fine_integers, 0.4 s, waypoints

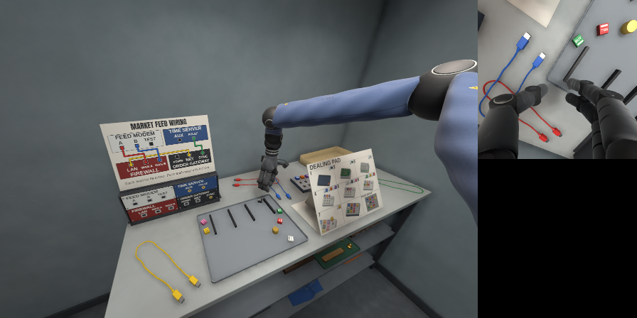R 825 -61 93, -3 1 -100, -85 53 3, 32, tips 0 -28 177, 15 27 178, -15 27 178. Base. Camera 148 8 593, 88 11 -46, 12 -99 0
82475,-6072,9265,15136,-27342,-402,3226,0,-2798,17674,1517,2666,17838,-1517,2690,17814,0,0,0

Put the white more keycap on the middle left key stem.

68572,-10480,9172,9748,-29636,-565,3233,0,-2801,17668,1517,2676,17832,-1517,2701,17809,12,-1,3
